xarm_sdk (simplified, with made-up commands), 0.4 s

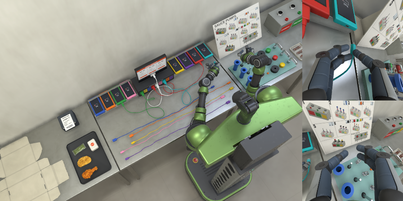R 525 -473 999, 68 -51 -52, -43 -86 27, 20, tips 0 -19 145, 12 17 146, -12 18 146. L 627 -308 821, 64 -59 -49, -21 -76 62, 3, tips 0 9 145, 12 -16 146, -12 -7 143. Base. Camera -233 523 2608, 42 -13 -90, -47 -88 -10
right.set_servo_cartesian([524.6, -472.6, 999.2, 152.6, -53.7, -3.8])
right.set_gripper_position(133)
right.move_thumb(0.0, -19.4, 145.5)
right.move_index(11.5, 17.4, 146.3)
right.move_middle(-11.5, 17.5, 146.3)
left.set_servo_cartesian([626.7, -308.3, 821.1, 128.5, -37.7, 21.8])
left.set_gripper_position(21)
left.move_thumb(0.0, 8.6, 144.6)
left.move_index(11.5, -16.2, 146.4)
left.move_middle(-11.5, -7.0, 142.7)
base.move(0.0, 0.0, 0.0)

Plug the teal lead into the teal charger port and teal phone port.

right.set_servo_cartesian([524.5, -472.7, 999.2, 152.6, -53.7, -3.9])
right.set_gripper_position(131)
right.move_thumb(0.0, -20.2, 145.6)
right.move_index(11.5, 16.8, 146.3)
right.move_middle(-11.5, 17.4, 146.3)
left.set_servo_cartesian([642.8, -303.6, 822.0, 118.1, -24.7, 35.8])
left.set_gripper_position(0)
left.move_thumb(0.0, -1.9, 140.2)
left.move_index(11.5, -16.1, 146.5)
left.move_middle(-11.5, 19.1, 124.5)
